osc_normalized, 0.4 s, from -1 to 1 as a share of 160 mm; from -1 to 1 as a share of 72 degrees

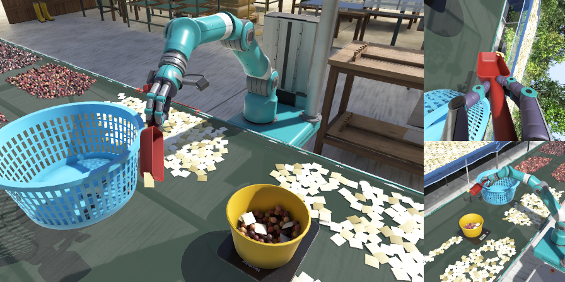R 692 110 293, 76 34 -55, 46 30 83, 11, tips 0 -13 121, 10 10 122, -10 15 122. Camera 1053 545 608, -65 -52 -55, -62 79 -2

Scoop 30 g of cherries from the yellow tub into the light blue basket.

[-0.236, 0.632, -0.126, -0.188, 0.010, 0.221, 1.00, 0.000, -0.005, 0.011, 0.000, 0.012, 0.006, 0.000, 0.006, 0.006]
